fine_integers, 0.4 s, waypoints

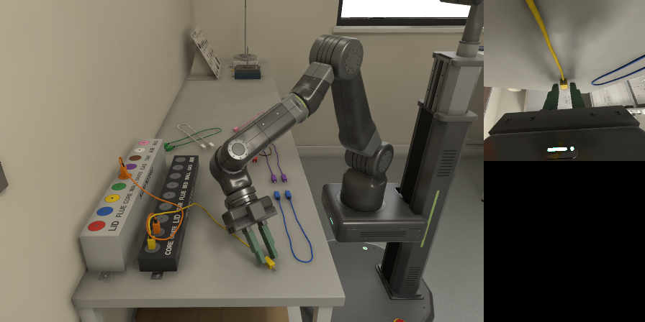R 434 461 22, -38 60 -71, -84 -54 0, 22. Base. Camera 494 1053 567, -1 -89 -46, -100 1 0
43354,46118,2222,-22848,12516,9529,2180,0,0,0

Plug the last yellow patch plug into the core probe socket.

43354,46118,1822,-22854,12508,9518,0,-19,4,0
